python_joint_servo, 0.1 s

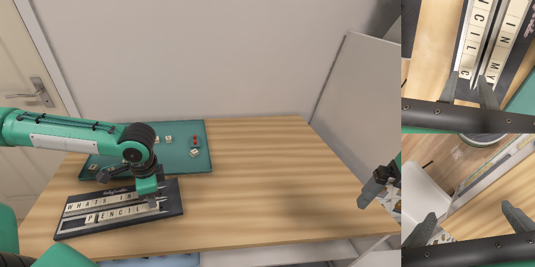R joints 107 52 -89 123 -73 97 -108, 454 -212 230, 0 0 -100, 0 100 0, 110. L joints 104 73 -112 139 85 -81 17, 373 303 67, 0 0 -100, 75 66 0, 32. Torso joints 592. Base. Head 25 38. Camera 133 37 556, 72 33 -61, 42 -91 0
right.servo_j([1.874, 0.913, -1.546, 2.147, -1.270, 1.689, -1.887])
right.gripper.move(0.110)
left.servo_j([1.810, 1.278, -1.961, 2.433, 1.487, -1.415, 0.302])
left.gripper.move(0.032)
torso.move(0.592)
base.move(0.000, 0.000, 0.000)
head.move(0.435, 0.655)

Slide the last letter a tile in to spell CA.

right.servo_j([1.875, 0.913, -1.546, 2.146, -1.270, 1.690, -1.887])
left.servo_j([1.818, 1.326, -1.930, 2.386, 1.521, -1.448, 0.518])
head.move(0.433, 0.655)
